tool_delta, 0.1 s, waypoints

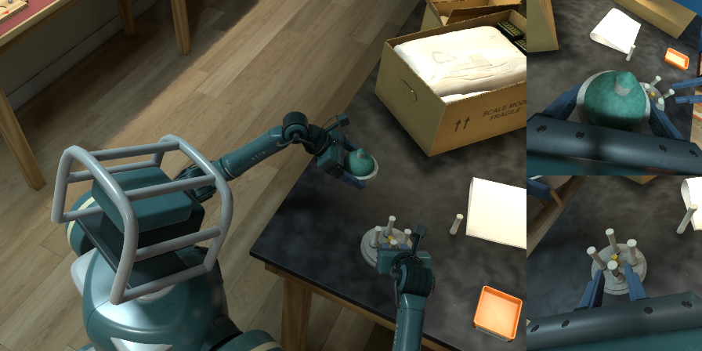R 310 1056 708, 5 62 78, 100 0 -6, 33. L 241 984 901, 80 59 -10, -12 0 -99, 98. Base. Camera 1141, 0 75 67, 100 0 0

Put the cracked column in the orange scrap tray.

R500501523500501499500 L500500500501500499490 B500500500
